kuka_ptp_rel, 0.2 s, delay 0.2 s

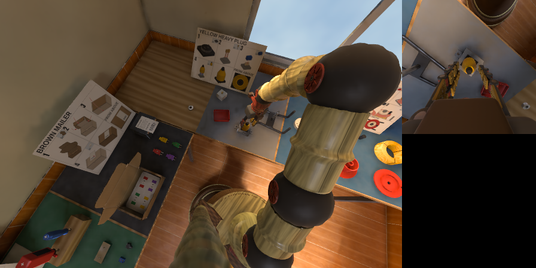R joints -32 39 -1 115 0 27 154, 485 288 876, 0 -1 -100, -85 52 0, 53. Torso joints 249. Base. Camera 20 232 1714, 27 24 -93, 66 -75 0

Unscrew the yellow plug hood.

PTP_REL {A1 0.03, A2 1.04, A3 0.53, A4 -0.47, A5 -0.01, A6 -1.10, A7 -0.01}
